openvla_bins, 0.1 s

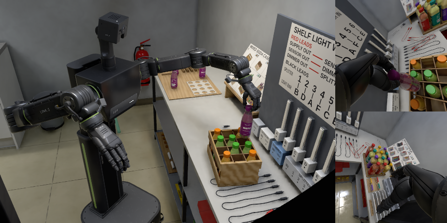R -157 139 835, 1 85 53, 82 29 -49, 81, tips 13 -10 103, 18 89 104, 3 90 105, -11 90 102, -24 88 86. L 373 -16 1302, 1 85 53, -65 -40 65, 23, tips 14 -19 105, 20 -55 105, 6 -55 105, -9 -35 47, -18 -35 43. Base. Camera 1806, -1 -85 -52

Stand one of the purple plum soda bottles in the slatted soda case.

128 128 128 128 128 128 255 128 128 128 128 128 128 128 128 128 128 128 128 128 128 128 129 131 130 128 128 128 26 128 128 128 128 128 128 128 128 128 128 128 128 128 128 128 128 128 128
